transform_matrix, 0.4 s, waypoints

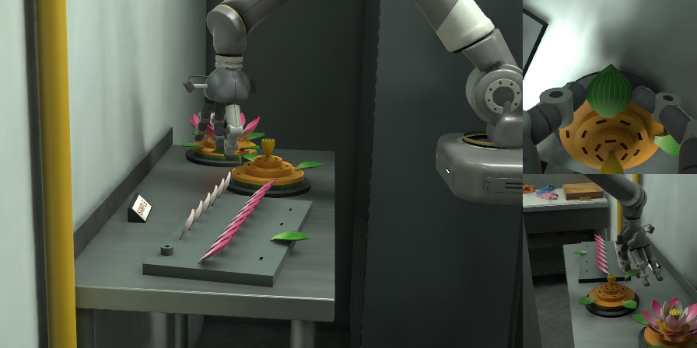R 619 -152 101, 3 2 -100, 35 -94 0, 44, tips 0 -35 175, 30 112 168, 0 32 178, -30 111 167. Base. Camera 497 1747 527, 2 -97 -25, -100 -3 2
matrix: 0.935 0.352 0.031 0.619 0.352 -0.936 0.016 -0.152 0.035 -0.004 -0.999 0.101; gripper: 0.044; thumb: 0.000 -0.035 0.175; index: 0.030 0.112 0.168; middle: 0.000 0.032 0.178; ring: -0.030 0.111 0.167
base: 0.000 0.000 0.000

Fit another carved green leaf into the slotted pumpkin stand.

matrix: 0.934 0.355 0.038 0.619 0.355 -0.935 0.011 -0.160 0.039 0.003 -0.999 0.081; gripper: 0.030; thumb: 0.000 -0.033 0.175; index: 0.030 0.116 0.165; middle: 0.000 0.028 0.176
base: 0.000 0.000 -0.001
